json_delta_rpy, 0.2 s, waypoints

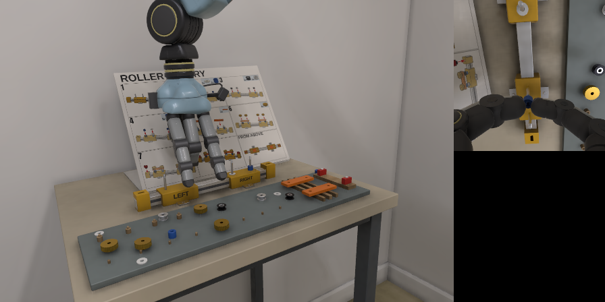R 823 -370 76, 0 1 -100, -55 84 0, 5, tips 0 -17 159, 30 117 164, 0 12 161, -30 110 167. Camera 618 261 272, 18 -95 -26, -98 -17 -5

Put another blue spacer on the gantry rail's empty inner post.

{"arm": {"position": {"x": 0.1, "y": -0.2, "z": -7.3}, "grip": 0.00, "thumb": {"thumb_x": 0.0, "thumb_y": 2.0, "thumb_z": -1.6}, "index": {"index_x": 0.0, "index_y": 0.7, "index_z": -0.8}, "middle": {"middle_x": 0.0, "middle_y": -3.2, "middle_z": -1.7}, "ring": {"ring_x": 0.0, "ring_y": 0.1, "ring_z": -0.1}}}
